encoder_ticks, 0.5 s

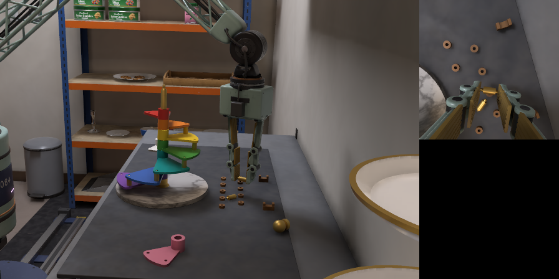R joints 14 48 81 0 51 103, 911 -216 854, 1 0 -100, 89 -45 1, 32. Torso joints 19. Base. Camera 853 -1413 1293, -3 96 -28, 100 4 3
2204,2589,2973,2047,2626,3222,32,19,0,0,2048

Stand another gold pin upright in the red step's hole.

2242,2598,2944,2052,2647,3502,0,19,0,0,2048
